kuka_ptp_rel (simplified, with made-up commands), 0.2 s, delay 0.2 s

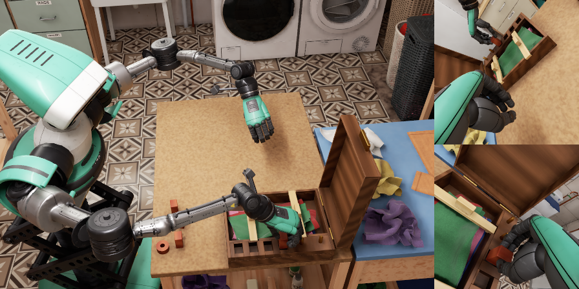R joints 114 28 -106 66 87 -51 28, 720 -124 102, 1 -1 -100, 97 25 1, 17, tips 14 31 124, 21 63 125, 4 63 125, -13 57 122, -28 59 109. L joints 103 58 -81 89 110 -61 -51, 608 213 142, 25 2 -97, -29 96 -6, 4, tips 15 -38 125, 21 -56 125, 4 -56 125, -12 -57 121, -27 -59 109. Torso joints 177. Base. Camera 716 -871 1171, -16 70 -70, 98 18 -4

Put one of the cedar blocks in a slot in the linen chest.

R: PTP_REL {A1 -0.17, A2 0.11, A3 -0.07, A4 0.22, A5 -0.24, A6 0.20, A7 0.22}
R: GRIP(2.2)
L: GRIP(3.9)
